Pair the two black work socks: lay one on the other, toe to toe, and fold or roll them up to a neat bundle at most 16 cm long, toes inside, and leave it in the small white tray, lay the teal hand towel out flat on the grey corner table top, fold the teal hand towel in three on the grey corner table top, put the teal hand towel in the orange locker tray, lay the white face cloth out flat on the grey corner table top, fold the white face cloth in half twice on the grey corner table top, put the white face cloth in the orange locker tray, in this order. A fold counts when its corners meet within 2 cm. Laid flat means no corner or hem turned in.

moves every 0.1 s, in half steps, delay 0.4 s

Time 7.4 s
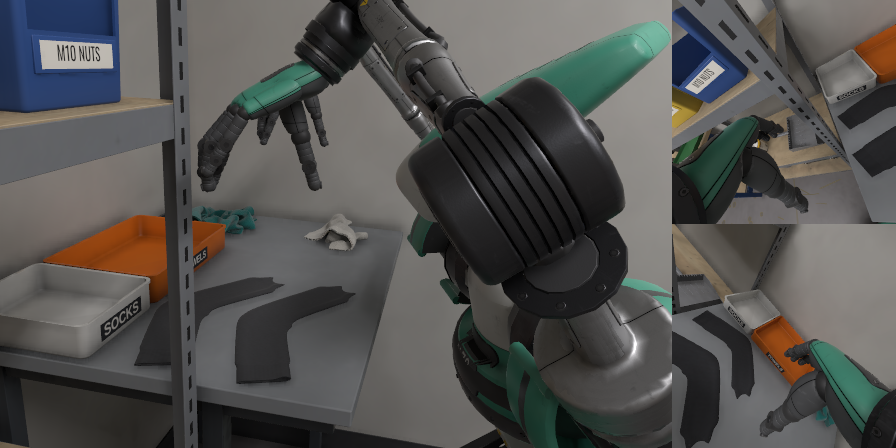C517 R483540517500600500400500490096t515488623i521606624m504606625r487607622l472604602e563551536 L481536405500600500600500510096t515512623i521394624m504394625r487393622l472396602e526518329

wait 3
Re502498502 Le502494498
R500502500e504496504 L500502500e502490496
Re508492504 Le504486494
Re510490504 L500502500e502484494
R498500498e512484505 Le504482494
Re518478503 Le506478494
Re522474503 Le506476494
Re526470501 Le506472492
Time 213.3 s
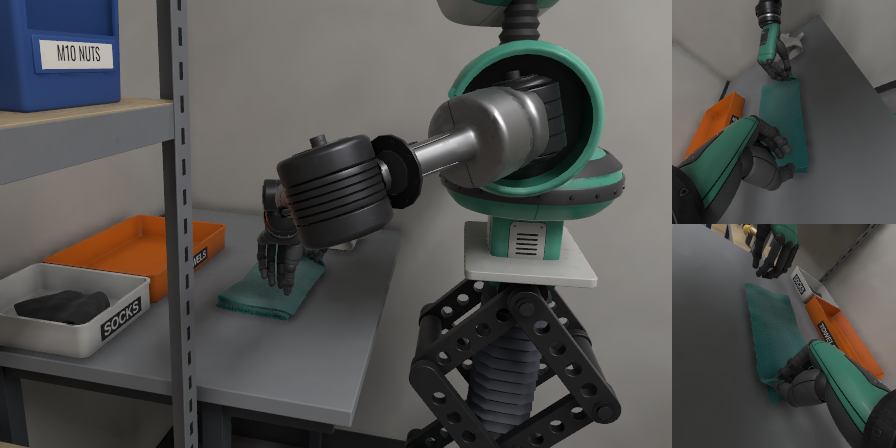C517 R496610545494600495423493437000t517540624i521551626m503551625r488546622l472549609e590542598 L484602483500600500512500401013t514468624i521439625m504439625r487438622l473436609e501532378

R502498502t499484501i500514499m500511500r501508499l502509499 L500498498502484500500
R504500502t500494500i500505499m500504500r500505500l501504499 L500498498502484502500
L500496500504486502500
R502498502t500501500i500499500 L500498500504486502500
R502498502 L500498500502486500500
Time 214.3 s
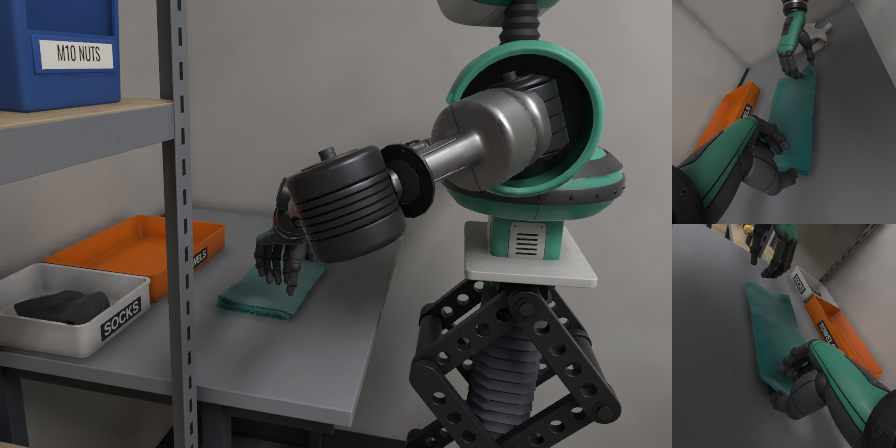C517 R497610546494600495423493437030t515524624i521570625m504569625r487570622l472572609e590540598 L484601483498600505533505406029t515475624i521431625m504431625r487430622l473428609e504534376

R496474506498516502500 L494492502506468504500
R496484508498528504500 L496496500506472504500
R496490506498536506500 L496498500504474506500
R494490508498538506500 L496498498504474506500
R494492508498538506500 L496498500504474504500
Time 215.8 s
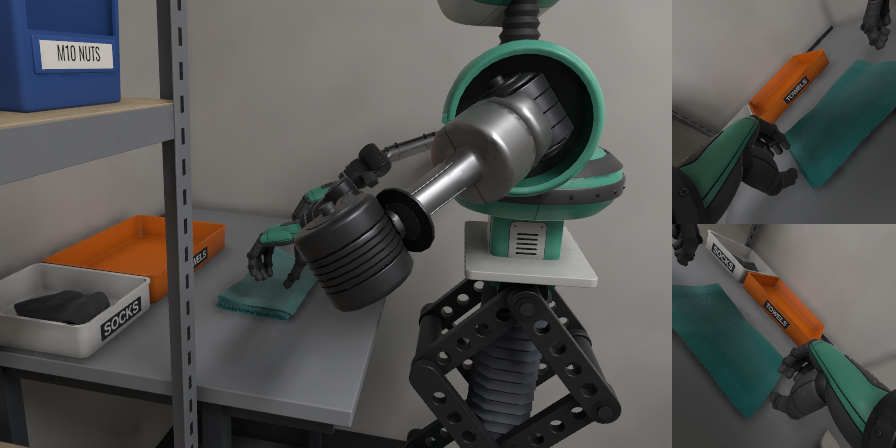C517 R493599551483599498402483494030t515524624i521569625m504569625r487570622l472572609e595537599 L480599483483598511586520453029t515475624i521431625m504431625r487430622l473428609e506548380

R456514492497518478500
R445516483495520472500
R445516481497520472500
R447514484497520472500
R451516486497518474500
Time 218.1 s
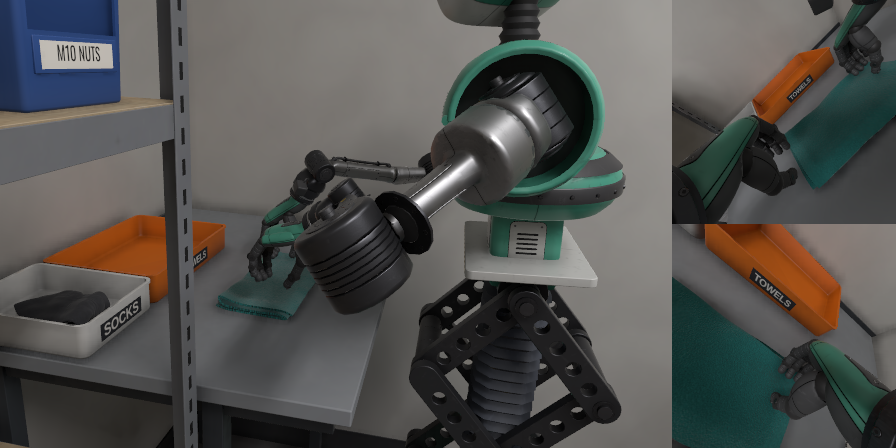C517 R476610547513599497403514522030t515524624i521569625m504569625r487570622l472572609e569566582 L480599483481598510587521455029t515475624i521431625m504431625r487430622l473428609e506549380

R486500501m501500500
hold
hold
hold
R502470506500498502500
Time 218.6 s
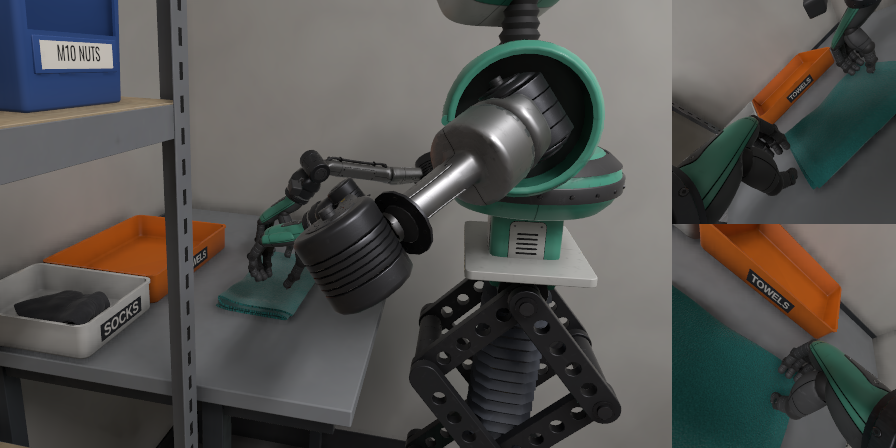C517 R473610548513599497403514522030t515524624i521569625m504570626r487570622l472572609e567567581 L480599483481598510587521455029t515475624i521431625m504431625r487430622l473428609e506549380

R504444510500494502500m499500499
R505448514496482508500
R507476514493470512500
R509494516491464514500
R509496516491462516500e540468534
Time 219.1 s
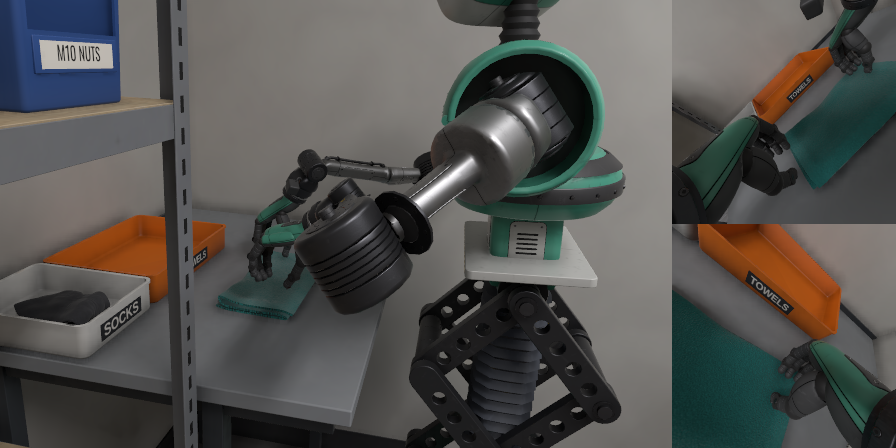C517 R472609548513599497403513522030t515524624i521569625m505569626r487570622l472572609e566566581 L480599483481598510587521455029t515475624i521431625m504431625r487430622l473428609e506549380

R509498520491462516500 Le494494502
R511502521491462516500
R511502521491462516500
R513502521491462516500
R511502523493464514500
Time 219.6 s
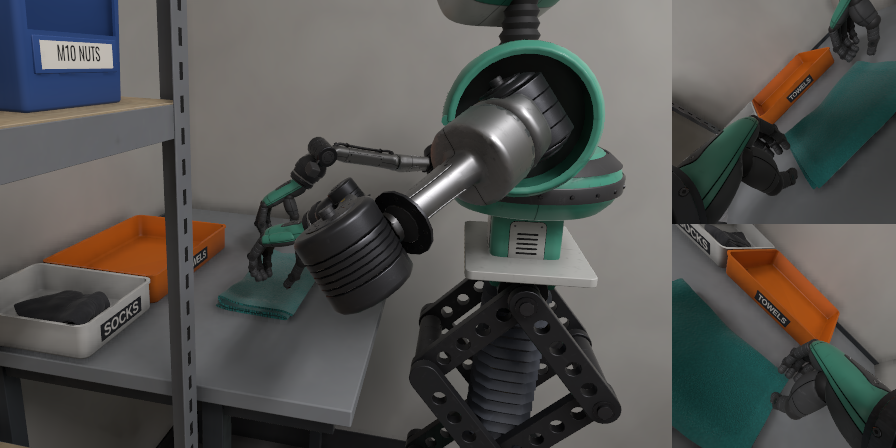C517 R473602552504600494400504497030t515524624i521569625m504569625r487570622l472572609e574560588 L480599483481598510587521455029t515475624i521431625m504431625r487430622l473428609e506549380

R511500523493464516500
R511502521491462516500
R511502521491462516500
R509502520491462516500
R509502520491462514500
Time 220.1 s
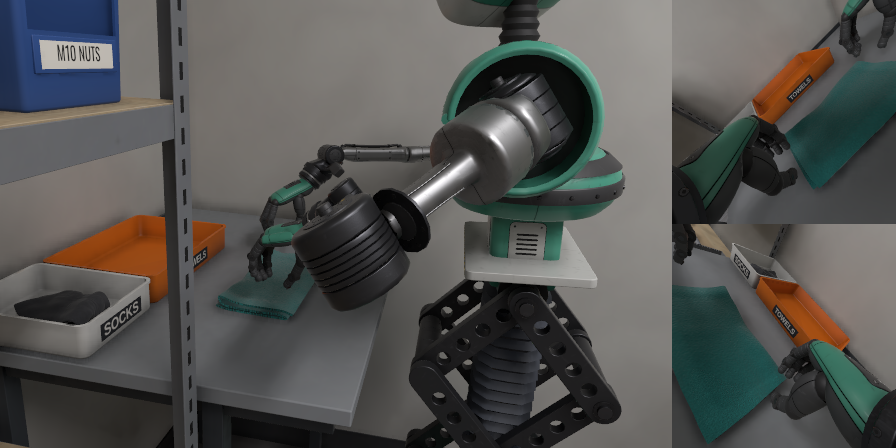C517 R476602557494599487407490464030t515524624i521569625m504569625r487570622l472572609e581553593 L480599483481598510587521455029t515475624i521431625m504431625r487430622l473428609e506548381

R511502521491460514500
R511502521491460516500
R509502518493462516500
R509502518493462514500
R509502520493462514500
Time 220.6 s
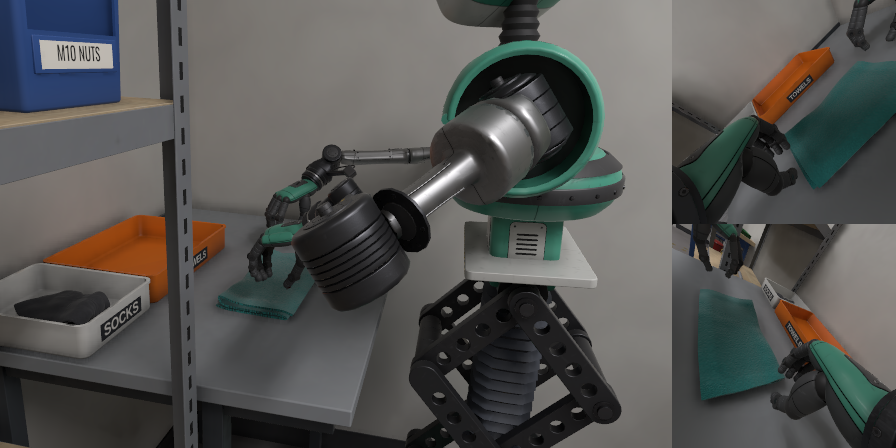C517 R478602562487596476428474436030t515524624i521569625m504569625r487570622l472572609e582555592 L480599483481598510587521455029t515475624i521431625m504431625r487430622l473428609e506548381

R509502518491464514500
R506500510496476510500
hold
L500498500
R500500500
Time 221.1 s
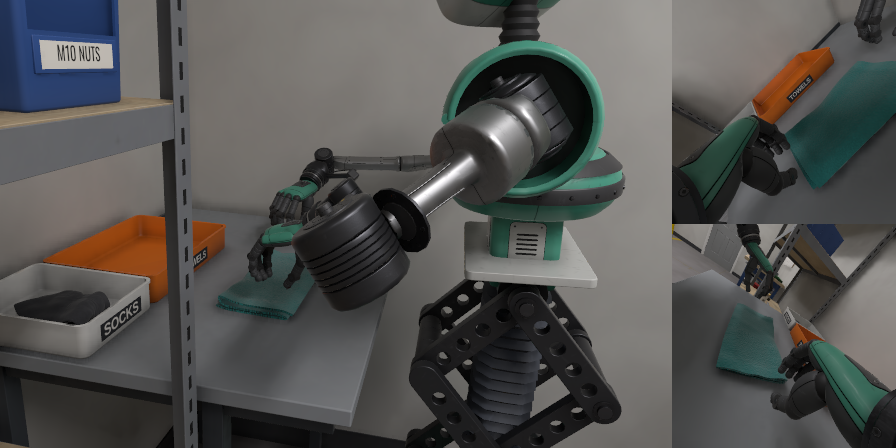C517 R480602567484593466455462419030t515524624i521569625m504569625r487570622l472572609e577559589 L480599483481598510587521455029t515475624i521431625m504431625r487430622l473428609e506548381

R500500498500504498500t500496500i500504500m500504500r500504500l500504500 Lt500504500i500496500m500496500r500497500l500497500
R504498490502516496500t500491500i500509500m500509500r500509500l500509500 L502502502502494498500t500509500i500491500m500491500r500491500l500491500
R511494480506530494500 L502502504504490496500
R515492475508538492500 L504502506504488496500m500495500
R513492473508540492500 L506500504504488496500
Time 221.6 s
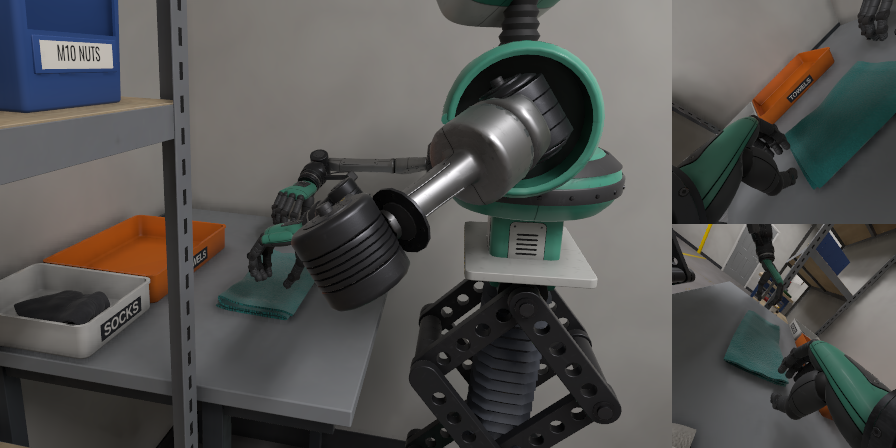C517 R481602568483591462465459416030t515524624i521569625m504569625r487570622l472572609e573560588 L480599483481598510587521455029t515475624i521431625m504431625r487430622l473428609e506548381

R511492472508540492500 L506502504506486496500
R511492472508540492500 L504502504506486496500
R511492472508540494500e537438526 L502502506504488496500
R511492470506540494500 L502502506504488496500
R513494471506540492500 L504502504506486498500
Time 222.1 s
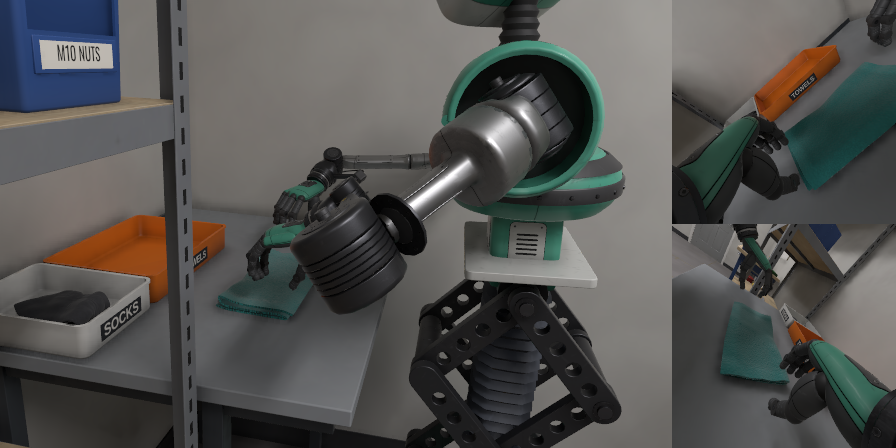C517 R483601564481594471443465425047t515516624i521578625m504578625r487578622l472580609e586556592 L481599484483598511590520462047t515484624i521422625m504422625r487421622l473419609e505550383

R513498471506540492500 L506504504506486498500
R513500469504540494500 L506504506504490498500
R514502467500540494500 L506508508502492496500
R515506469496540494500 L510512508
R519510469492540496500 L512516509
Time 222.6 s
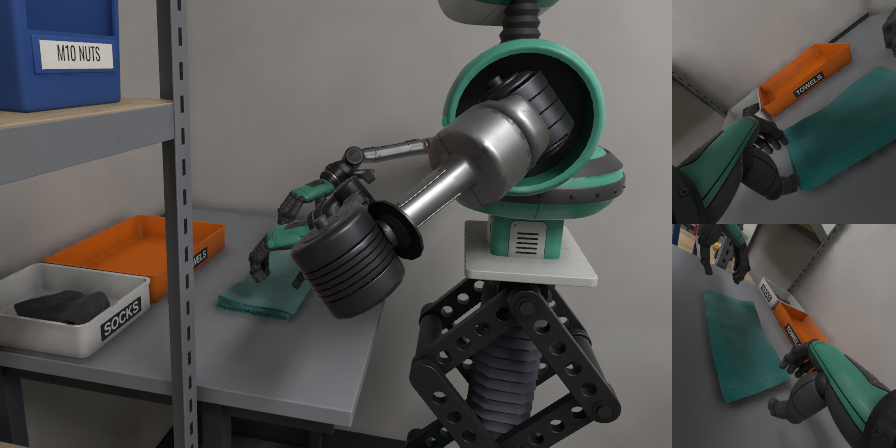C517 R486600557480597485419475448048t515515624i521578625m504578625r487578622l472581609e593541598 L482600485485598514595518474047t515484624i521422625m504422625r487421622l473419609e506553386

R522516467492542496500 L514518511
R524518467492542496500 L514520509
R519520471492542496500 L514520509
R517524475492538496500 L510522506
R513530481494524496500 L506528504
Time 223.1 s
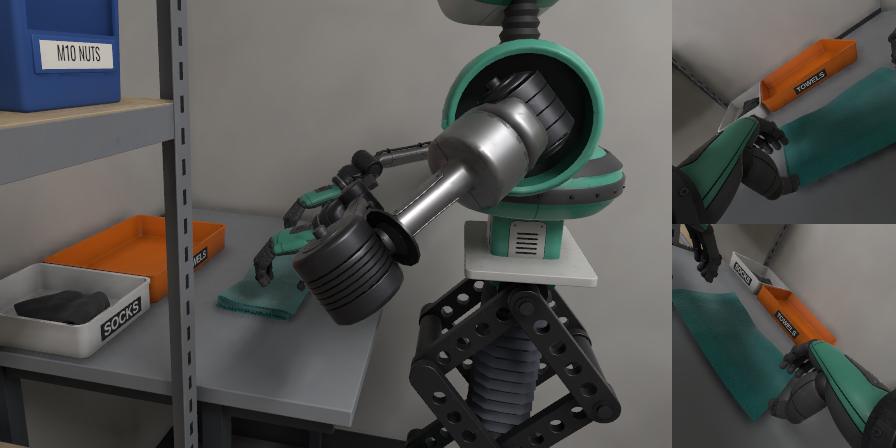C517 R490602548481598491405479478048t515515624i521578625m504578625r487579622l472581609e598546595 L484602487486598515597517480047t515484624i521422625m504422625r487421622l473419609e506556389

R509534486 L506534504
R504538494 L504536504e502508504
R502536496 L502536502
R500524500 L500522500
hold
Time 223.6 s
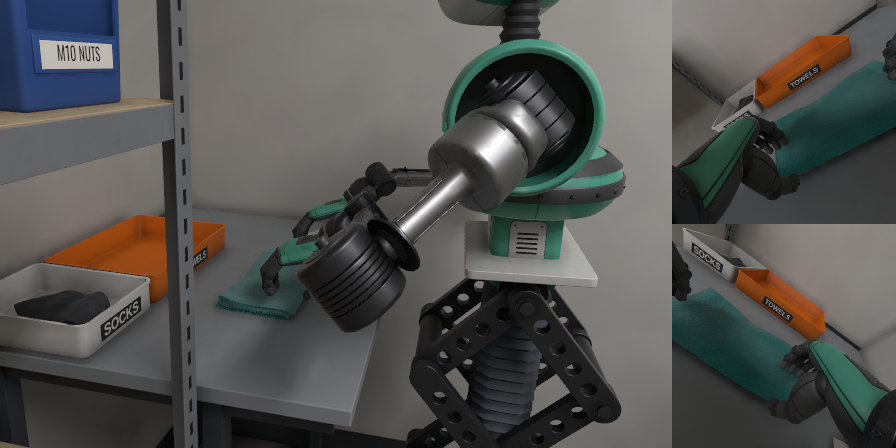C517 R495607541481598489402482511048t515515624i521578625m504578625r487579622l472581609e605564581 L486608489486598515597517480047t515484624i521422625m504422625r487421622l473419609e507560391

R502508500m500500501 L500504498
Ri500500501 Lt500501501r501500499
Rt500502501i500498501m500498501r500497500l500498500 Lt500498500i500503500m500502500r500503499l500503500
R498506500500500502500t500504500i500495500m500495500r500495500l500495500 L496504500500500500500t500495500i500505500m500505500r500505500l500505500
R496506502i500494500m500495500r500495500 L494504500500500502500i500505500l500505500
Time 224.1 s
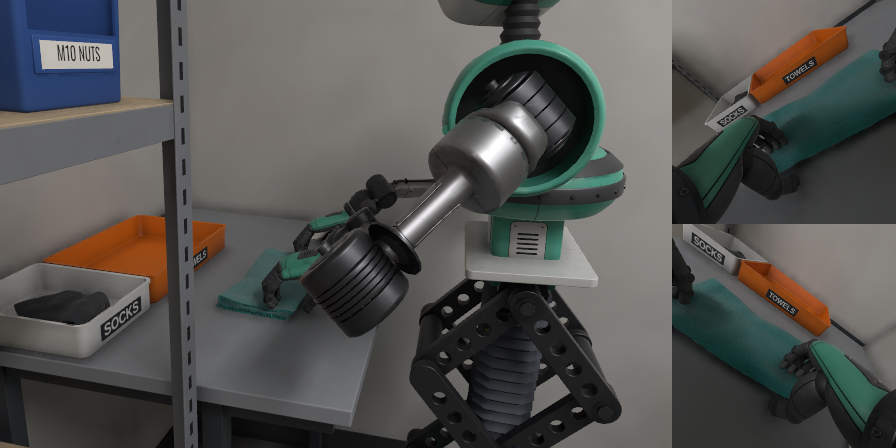C517 R495613540481598490402482512048t515516624i521578625m504578625r487579622l472581609e606567579 L487614490485598516597517480047t515484624i521422625m504421625r487421622l473419609e508561392

R494506502500500504500t500505500i500494500m500495500r500494500l500495500 L494502500502500504500t500496500i500505500m500504500r500505500l500505500
R494506502500500506500t500504500i500494500m500495500r500494500l500495500 L494502500502500506500t500497500i500505500m500504500r500505500l500505500
R496506502502500506500i500493499m500495500r500494500l500495500 L494502500502500508500t500497500i500505500m500504500r500505500l500505500
R496506502502500506500t500504500i500493499m500495500r500494500l500495500 L494502502502500508500t499497500i500505500m500504501r500505500l500505500
R494506502502500508500i500494500m500495500r500494500l500495500 L494504502502500508500t499497500i500505500m500504501r500505500l500505500
R494506502500500510500t500504500m500495500r500494499l500495500 L494504500502500508500t500497500i500506500m500504500r500505500l500505500
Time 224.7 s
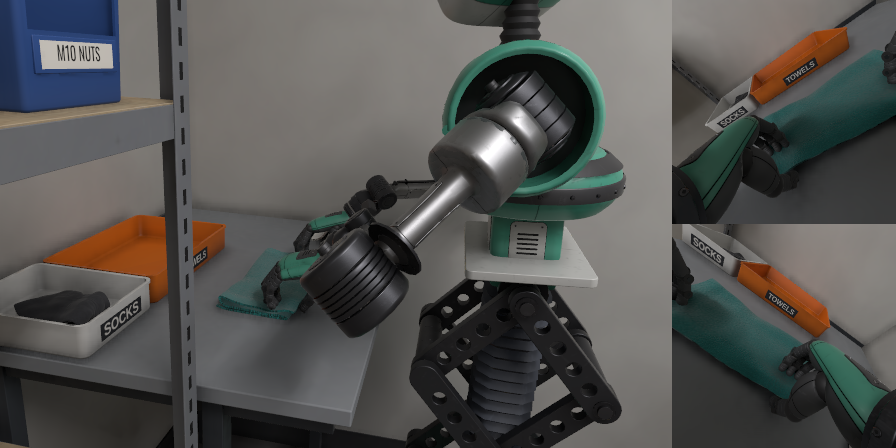C517 R494613541479597490403480512038t515520624i521573626m504573625r488573622l472575609e606567578 L486614490484597516596519480038t515479624i521427625m504426625r487426622l473425609e508561392

R494508502501500512500t500504500i500495500m500495500r500494499l500495500 L494504500501500512500t500496500i500506500m500505500r500505500l500505500
R496508502501500514500t500504500i500494500m500495500r500494500l500494500 L494504500501500514500i500506500m500505500r500505500l500505500
R496508502501500516500t500504500i500494500m500495500r500495500l500494500 L494504500503500516500t500496500i500506499m500504500r500506500l500505500
R496510502503500520500t499504500i500494500m500495500r500495500l500494500 L494506500503498520500t500496500i500507499m500505500r500506500l500505500
R494512502505502526500t499504500i500493499m500494499r500494500l500494500 L494508500505498526500t500496500i500506500m500505500r500506500l500505500
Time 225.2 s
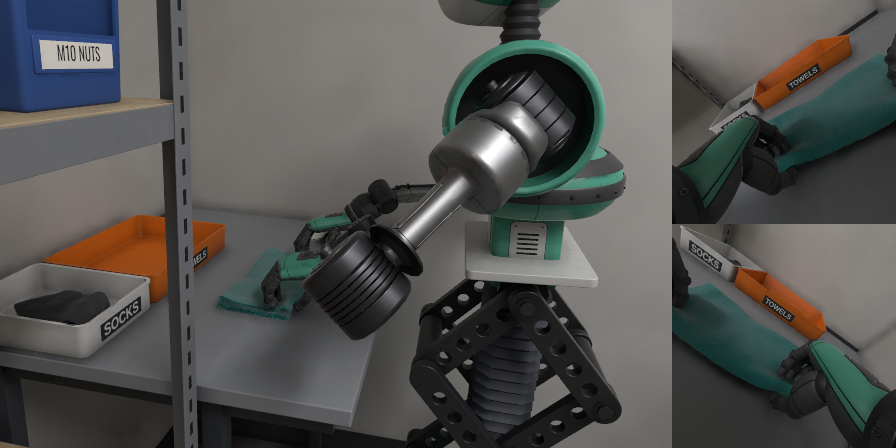C517 R493613541471595491405472511024t515525624i521564626m504565625r487564622l472566609e609569575 L484614490476595518594527481025t515475624i521435626m504434625r487434622l472434609e509562392

R496512502505502528500t499504500i500493499m500494499r500494500l500494500 L494508500505500528500t499496500m500505500r500506500l500505500e506512508
R498512502503500518500t499499500i500493499m500494499r500494499l500494500 L494506500503500520500t499496500i500506500m500506500r500506499l500505500e502506506
R498512502i500494499m500495500r500493499l500494500 Lt499496500i500507499m500506499r500507499l500505500
Ri500494499m500495500r500493499 L496506500t499496500i500507498m500506499r500506499l500506500
Ri500494499m500495500r501494499 Lt499499500i500506498m500506499r500506500
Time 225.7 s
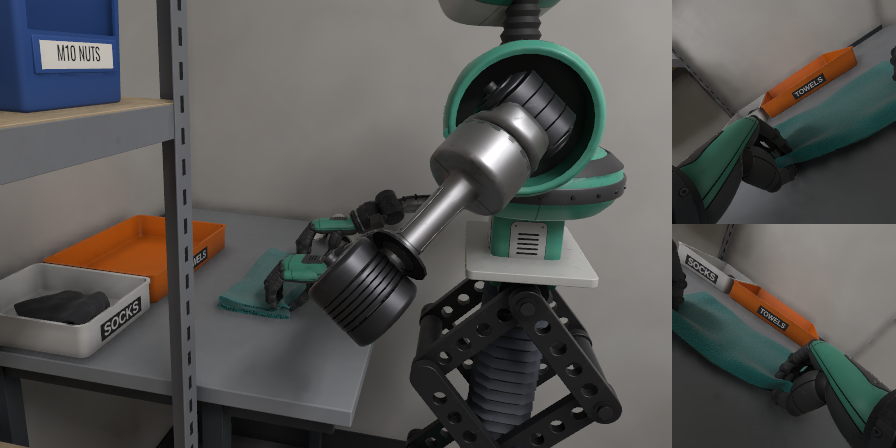C517 R491612541454588493412455511011t516531624i521556626m504558625r487557622l472556609e616572565 L483614490459589521588545482012t516469624i521444626m504440626r487443622l472443609e511565393

Rm500494500r501495499
Ri500498499m501493499 Li499501500m500506500
Rt500513497i499492497m501495497 Lm500506500
Rt502527490i498484493m501492494 Lt500491498i499504498m500503498
Rt503537483i497478489m501489493 Lt502476492i499513495m501507495
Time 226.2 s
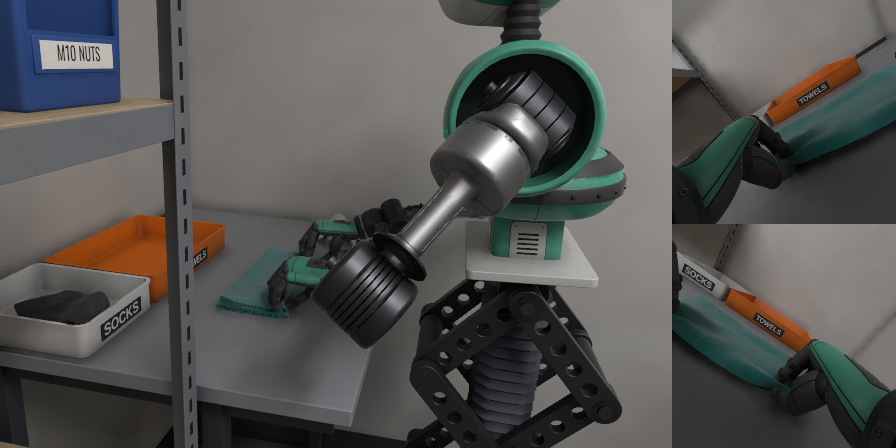C517 R491612541449586494414449510006t516530624i522550626m503553626r487550622l472550610e617573563 L482614491454586522585550483005t516468625i522449626m504447626r487450623l472451609e511565393

Rr501493497 Lt504464484i498520491m501511493
Rt504536483i499478489m501489494 Lt504461480i497522489m501513493
Rm501488494 Li497522489
Rt504536483 Li497523489
R498506504m501487494 L496502500
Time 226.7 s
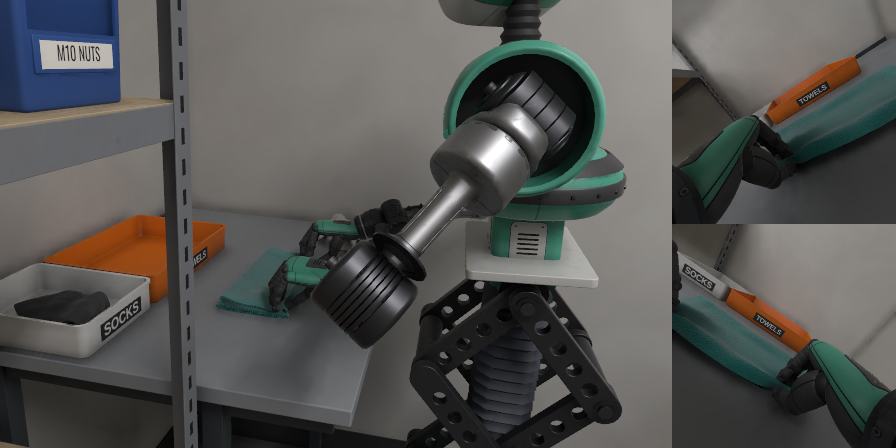C517 R491612541448585494414449510002t516533624i519549625m504551625r487549623l472549609e618573563 L482614491453586522585550483003t516466625i521449626m504448626r487451623l472451609e511565393

R498490504498504500500 L492482500500502500500t505462480m503511494
R496470506t503537482 L488462501i497523488m503512494
R494454506500506502500m500487493 L486448503500504502500
R494450506 L490448506500504502500t503468486i497519491m500509495e486480493
R498468502 L494466502t502476492i498515494m501507497e488484495
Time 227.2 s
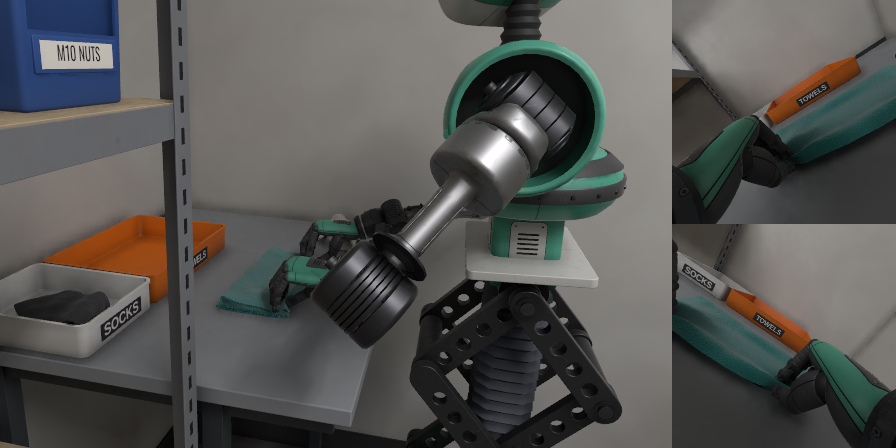C517 R491612541449586494414449510001t517534624i521549625m505550626r487547622l472549609e618573562 L482613491454586522585550483000t515465624i521449626m502451625r487451623l472451609e510565393

Lt501480494i498513495m502506498
R500500500500502502500 L500500500t502479493i496513494m502507497
Li495512495
R500500500500500500500
hold
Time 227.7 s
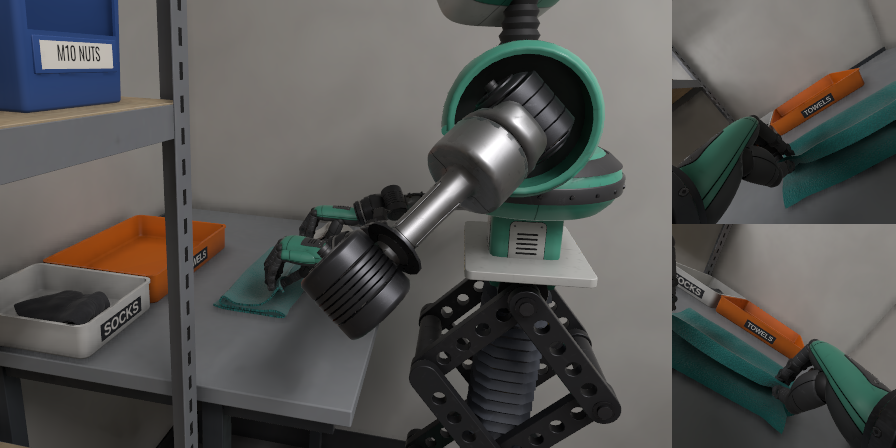C517 R490603542448585495415449513001t517534624i521550625m505550626r488543620l472549609e617572564 L480603491453585524584551480000t515464625i525450626m503450626r487453622l472451609e508561391

hold
R470474503500498498500 L474472501
R440448505 L448444502500498496500
R420432508498498494500 L428430507498498492500t502477491i495514494m501508496
R415434512496498490500 L421434512498498490500t502479492e466458506
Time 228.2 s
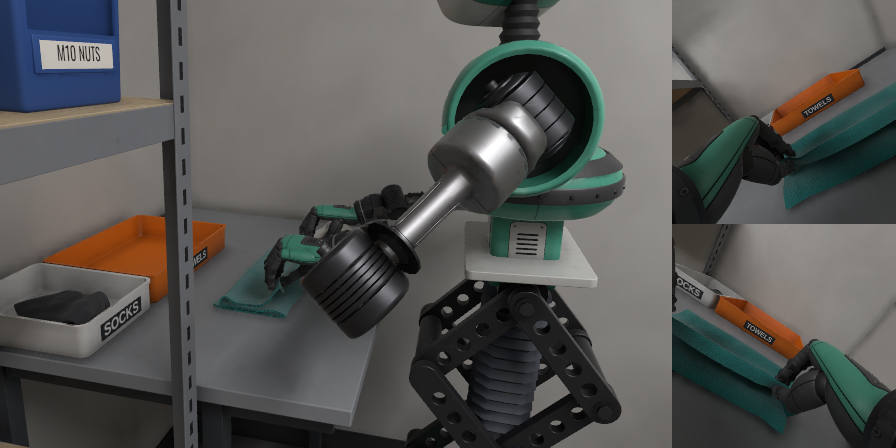C517 R490603542447585495416448513001t517534624i521550625m505550626r488543620l472549609e618572564 L480603491453585523584551480000t515464625i524449626m504450626r487453622l472451609e508561391

R411436518497498488500 L415438516499500488500t503477492i498515494
R411444520499500486500 L413444518497500486500t504473489i501518493m500510495
R415464518499500486500 L417466518497500486500t504469486i500519491m500511494
R427488515499498488500 L427488517499500488500t504466484i495519491m501512494e479480523
R466512506 L464512506t505463482i495521490m503512494
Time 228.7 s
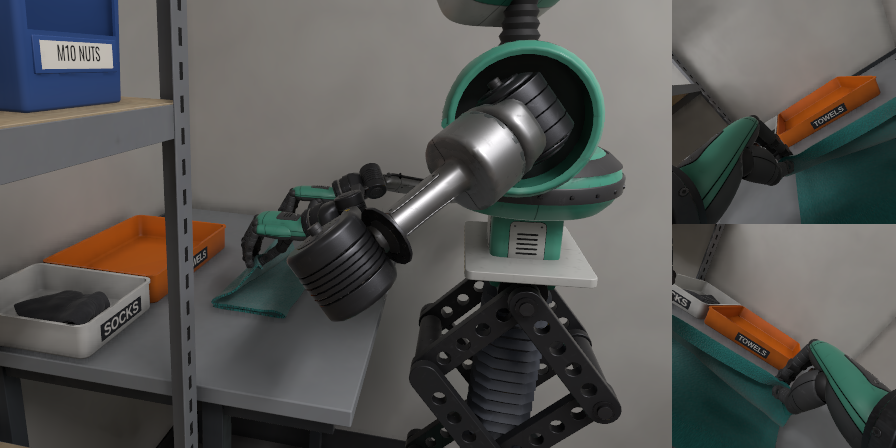C517 R476592543451587494413452513001t517534624i521550625m505550626r488543620l472549609e600573574 L467592493457587522586547481000t513464625i518448626m504450627r487453622l472451609e503555391

R510526498 L508526496500500500500t506461479i496524488m504513493
R553532488500502504500 L553532486500500506500
R577530484502502508500 L577530482502500508500t504467485i496519491m500511494
R583538484502500508500 L583538482502500508500t503474490i497515493m502509495e525524479
R577550484502500506500 L577550482502500506500t503475490e525526485
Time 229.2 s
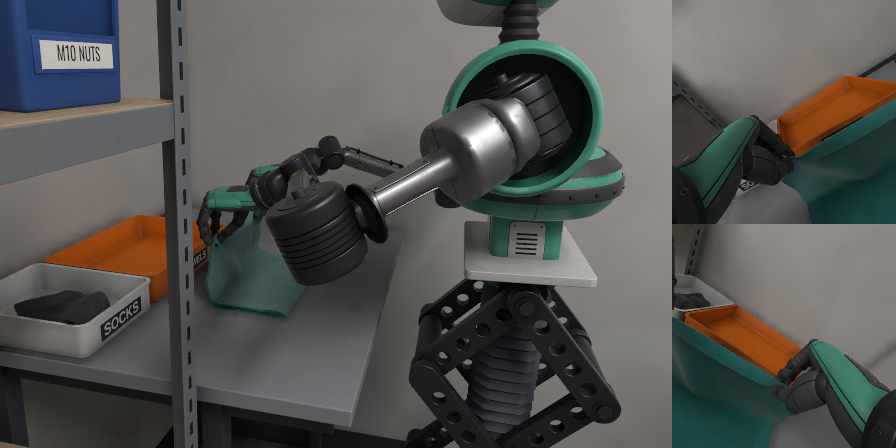C517 R458585548460592493409461512001t517534624i521549625m505550626r488543620l472549609e577572578 L449585497466592520590538480000t514464625i522450626m503451627r487453622l472451609e497548396

R567556487 L565556485t502477491i496514494m500509495e525528489
R557556489500500502500 L557556487500500502500t502479492i494511495e524528493
R549552490 L549552488t502477491i493511495e520522495
R543548490 L541546490t502479492m502508496
R526532495 L524530493t503476491i496515494
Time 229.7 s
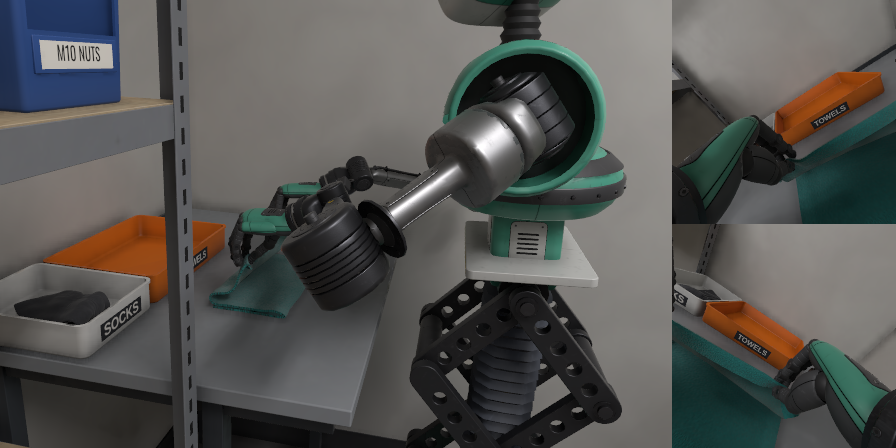C517 R476596543455589494411456513001t517534624i521550625m505550626r488543620l472549609e600573574 L467596493461589522588543481000t515464625i526451625m503450627r487453622l472451609e504556391

Lt504472488i496517492m502510495
Lt504469486i494518492m502511494
Lt503472488i493515493m502510495
Lt504469486i496519491m502511494
Lt505465483i496520490m501512493
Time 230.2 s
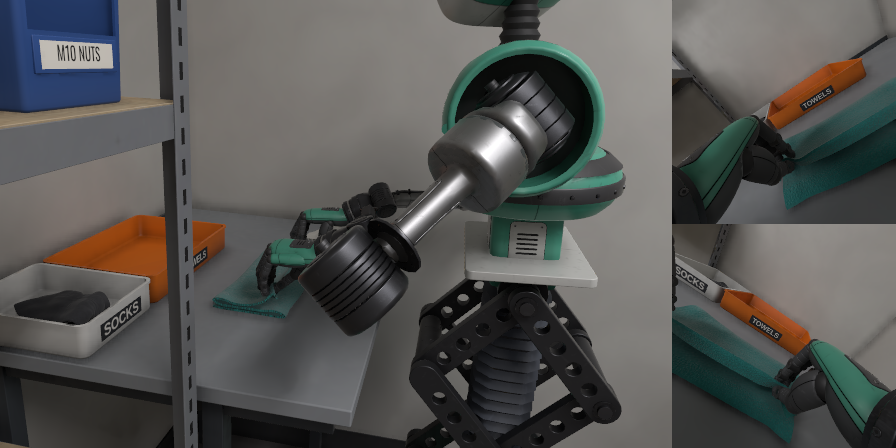C517 R486607541455589493411456512001t517534624i521550625m505550626r488543620l472549609e610573569 L477606490460589522588544481000t515463625i525450626m503451627r487453622l472451609e508560391

Lt506462480i495521489
Lt506461479i496524488m501513492
Li496524488
R500498500500500498500t503535484i497479490m500489494r500501500 L500500498500500498500t504463481i496522489m497512493r500499500l500499500
R502498500500500492500t501521492i499495497m499501497r499512502l498509501 L500498498498500492500t502480491i498506497m498500497r500491501l497491502
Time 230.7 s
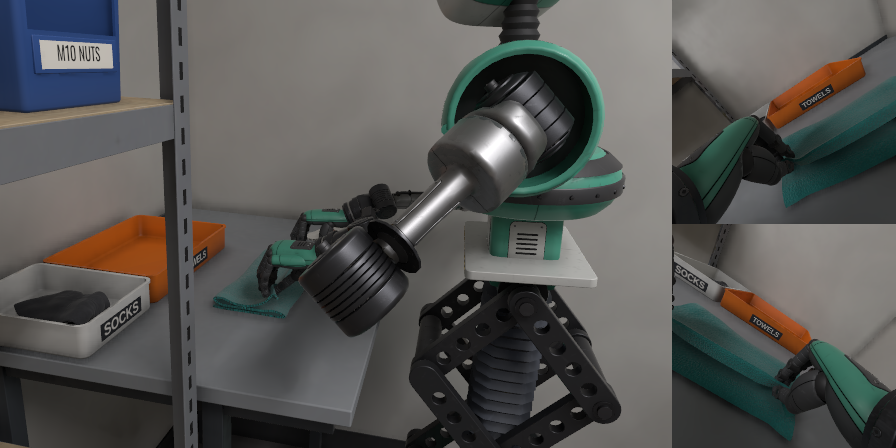C517 R486607541455589493411456513001t517534624i521550625m505550626r488543620l472549609e610573569 L477607490460589522588544481000t514463625i522450626m504451627r487453622l472451609e508560391

R502496500499500486500t498496500i500517502m497517500r497529504l498521502 L502496498497500488500t500508499i499485500m498485499r499480501l498477502
R502494502497500484500t498481500i500528500m496529501r499532502l500528500e474484533 L502494498497500486500t500524500i499476500m498476499r498471500l501471499
R502494502497500484500t498477501i500526499m498524500r501519500l501519499 L504496498497500484500t500527500i499478499m499479499r501478499
R502494500497500484500t499484501i500517498r502509499 L504496500497500482500t500517500i500484499m499484499l502490498
R504496498497500484500t500495500i500506499r501505499l501505499 L504498500497500482500t500505500i500494499m500492500r501496499l501496499
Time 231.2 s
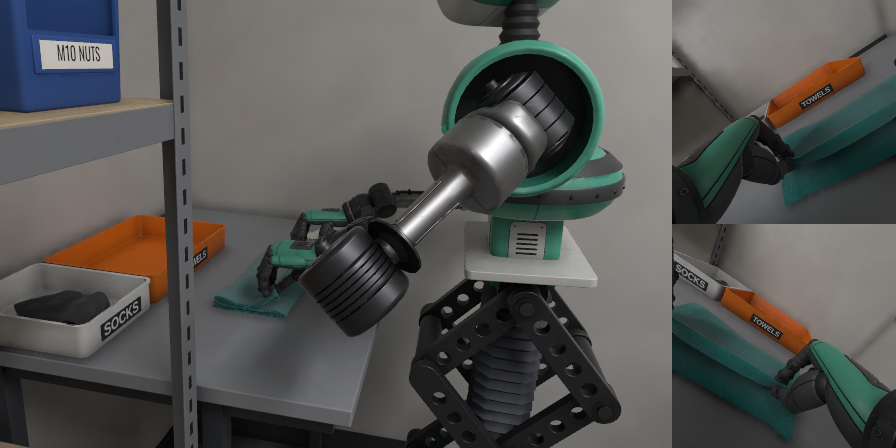C517 R486607541458590493410459513003t517534624i521551626m507553626r487550621l471555610e608572571 L477607490463591521589541480000t515462624i522446627m506447626r487447622l470445611e507560390

R504498498499500484500i500501500 L504498500497500484500r500498500
R504500498499498484500 L504498498497500486500r500499500l500499500
R504502498497498484500 L506502498497500486500t500499500
R506504500497500484500 L506504500497500484500
R506504498499500486500 L506506500497502484500m500501500
